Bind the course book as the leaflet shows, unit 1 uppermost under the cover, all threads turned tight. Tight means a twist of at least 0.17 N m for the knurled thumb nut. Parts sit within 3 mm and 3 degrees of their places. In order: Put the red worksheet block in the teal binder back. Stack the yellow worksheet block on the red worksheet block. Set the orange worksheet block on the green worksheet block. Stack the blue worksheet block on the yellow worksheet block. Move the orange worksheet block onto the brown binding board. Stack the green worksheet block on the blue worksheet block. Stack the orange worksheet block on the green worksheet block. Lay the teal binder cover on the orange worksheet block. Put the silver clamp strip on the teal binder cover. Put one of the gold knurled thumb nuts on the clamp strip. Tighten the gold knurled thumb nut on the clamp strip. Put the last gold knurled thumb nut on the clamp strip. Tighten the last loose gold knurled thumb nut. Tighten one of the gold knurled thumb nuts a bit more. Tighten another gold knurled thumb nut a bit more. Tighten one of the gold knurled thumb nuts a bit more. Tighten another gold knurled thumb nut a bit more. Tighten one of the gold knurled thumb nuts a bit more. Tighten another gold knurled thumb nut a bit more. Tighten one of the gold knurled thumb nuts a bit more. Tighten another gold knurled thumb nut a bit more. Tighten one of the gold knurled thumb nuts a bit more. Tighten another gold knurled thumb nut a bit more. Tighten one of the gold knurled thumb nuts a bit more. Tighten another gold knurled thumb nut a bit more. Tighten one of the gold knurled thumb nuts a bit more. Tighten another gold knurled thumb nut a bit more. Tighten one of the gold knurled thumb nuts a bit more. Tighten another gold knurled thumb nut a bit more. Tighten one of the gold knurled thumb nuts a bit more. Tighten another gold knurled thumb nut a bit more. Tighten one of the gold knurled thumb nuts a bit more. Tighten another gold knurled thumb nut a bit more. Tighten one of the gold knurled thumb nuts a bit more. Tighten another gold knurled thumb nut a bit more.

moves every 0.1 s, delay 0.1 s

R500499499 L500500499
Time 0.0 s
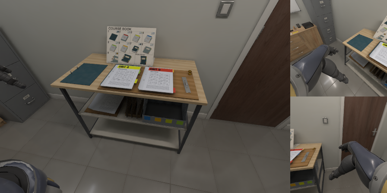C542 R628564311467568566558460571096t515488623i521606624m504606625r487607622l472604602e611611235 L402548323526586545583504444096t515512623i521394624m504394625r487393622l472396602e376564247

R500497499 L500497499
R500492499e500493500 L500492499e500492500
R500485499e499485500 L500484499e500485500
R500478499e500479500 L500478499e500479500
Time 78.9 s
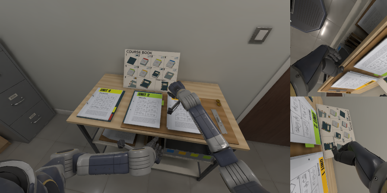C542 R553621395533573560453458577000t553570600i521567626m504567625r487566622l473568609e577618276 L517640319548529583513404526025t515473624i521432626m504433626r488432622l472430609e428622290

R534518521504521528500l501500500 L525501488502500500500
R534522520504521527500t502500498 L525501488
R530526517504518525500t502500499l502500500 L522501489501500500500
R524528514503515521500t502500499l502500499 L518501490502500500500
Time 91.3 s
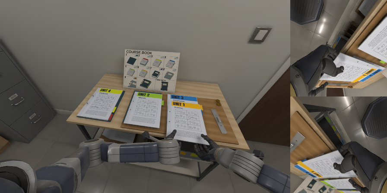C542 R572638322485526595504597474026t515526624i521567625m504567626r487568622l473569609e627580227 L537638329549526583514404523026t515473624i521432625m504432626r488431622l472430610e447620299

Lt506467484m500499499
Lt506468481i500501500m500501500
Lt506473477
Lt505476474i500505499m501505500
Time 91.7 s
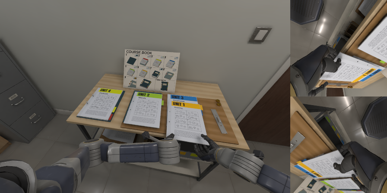C542 R572638322485526595504597474026t515526624i521567625m504568626r487568622l473569609e627580227 L537638329549526583514404523000t521442613i521430626m504430625r488422622l472420610e447620299

Lt505478473i499511498m501510498
Lt504479472i499515497m501513496
hold
Rr501498500 L499500499501500499500t504481475
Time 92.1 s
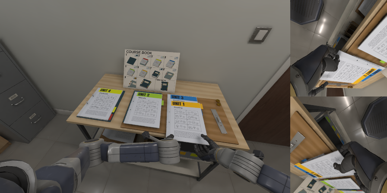C542 R572638322485526595504597474026t515526624i521567625m504568626r487569622l473569609e627580228 L537638329549527583514404523000t523433605i521424626m504426627r488422622l472420610e448619299

hold
hold
Rt501507500r500508500l500508500
Rt503521497r500510500l500510500
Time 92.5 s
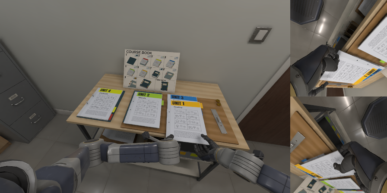C542 R572638322485526595504597474025t515527624i521567625m504568626r488570622l473571609e627580227 L537638329549526583514403522000t523432604i521424626m504425627r488422622l472420610e447620299

Rt505531488m500501499r500510500
Rt506533483m500499499l500504500
Rt506530479r500501500
Rt506525475i500499500r500499500
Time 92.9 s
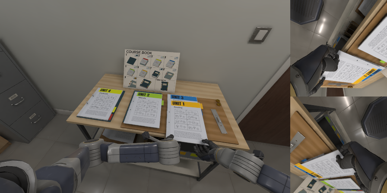C542 R572638322484526595504597474000t520557614i521569625m504570626r488579622l473580609e627580227 L537638329549526583514403522000t522432604i521424626m504425627r488422622l472420610e447620299

Rt505524474i500495500m500493499
Rt505522473i500489499m501487497
Rt504520472
Rt504519475r500498500
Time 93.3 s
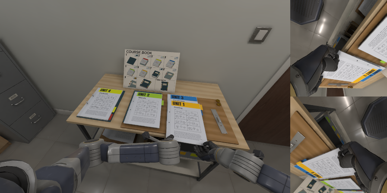C542 R572638322484526595504596474000t522568604i522576627m504576627r488579622l473580609e627580228 L537638329549526583514404522000t522432604i521424626m504424627r488421622l472420610e447620299

Rt504518476r499497500
hold
R499498500 L499498499
R499494500 L499494499
R499488499 L499488499
R499481499 L498481499
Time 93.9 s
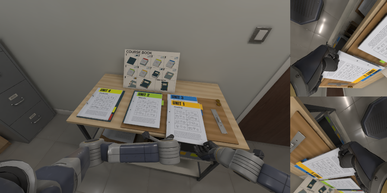C542 R572637322484526595504596474000t522568604i522577627m504576627r487578622l473580609e627578228 L537637329549526583514404522000t522432604i521424626m504424627r488421622l472420610e448619300

R500476500500500500500 L499476499500499499500
R500479500 L499479499
R499485499 L499485499
R499492499 L498492499
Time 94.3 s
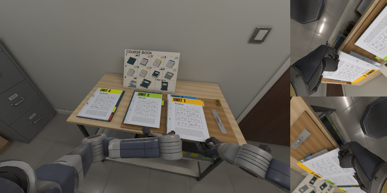C542 R572629322484527595505596473000t522568604i522577627m504576627r487578622l473580609e628571229 L537629329549527583514404523000t522432604i521424626m504424627r488421622l472420610e451616303

hold
hold
hold
R486500501e498511513 L485499502
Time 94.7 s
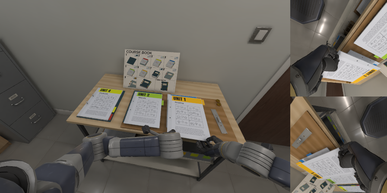C542 R572627322484527595505596474000t522568604i522577627m504576627r487578622l473580609e628570229 L537627329549527583514404523000t522432604i521424626m504424627r488421622l472420610e451616303

R471499504500500500500e496522528 L470499504
R457499506 L457499506500500499500
R450499507500500500500 L449500507r500502500
R447499507 L447500507500500499500r499503500e452511470
